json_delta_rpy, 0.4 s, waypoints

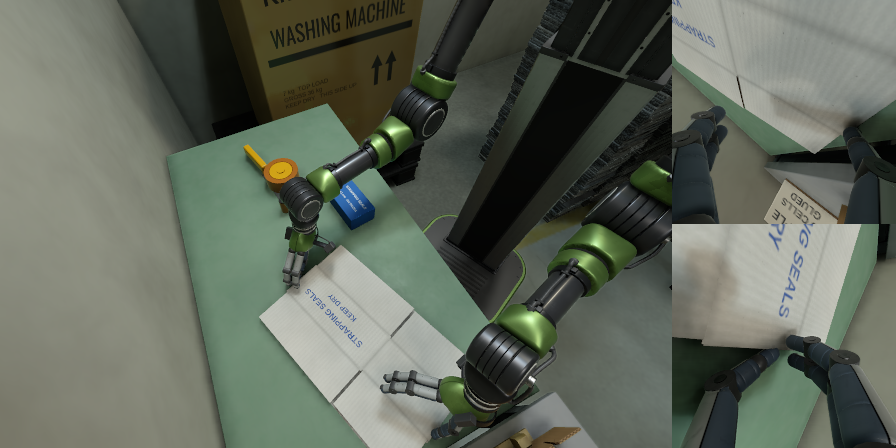R 670 -263 826, 65 28 -71, 63 33 70, 7, tips 0 -14 146, 12 11 147, -12 11 147. L 697 120 857, 52 -43 -74, -4 85 -52, 126, tips 0 75 144, 12 -71 147, -12 -71 147. Base. Camera 793 55 1553, -36 -41 -84, -69 72 -5

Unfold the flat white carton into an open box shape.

{"right": {"position": {"x": 0.5, "y": 5.4, "z": 20.7}, "rotation": {"roll": 0.1, "pitch": 0.0, "yaw": 1.3}, "grip": 0.03, "thumb": {"thumb_x": 0.0, "thumb_y": 3.1, "thumb_z": -0.9}, "index": {"index_x": 0.0, "index_y": -0.2, "index_z": 0.3}, "middle": {"middle_x": 0.0, "middle_y": -0.2, "middle_z": 0.3}}, "left": {"position": {"x": -4.9, "y": -10.7, "z": 1.8}, "rotation": {"roll": -3.9, "pitch": -1.8, "yaw": -2.2}, "grip": 0.92, "thumb": {"thumb_x": 0.0, "thumb_y": -7.3, "thumb_z": 3.2}, "index": {"index_x": 0.0, "index_y": -0.3, "index_z": 0.1}, "middle": {"middle_x": 0.0, "middle_y": -0.3, "middle_z": 0.1}}, "base": {"forward": 0.0, "left": 0.1, "turn_left": 0.0}}
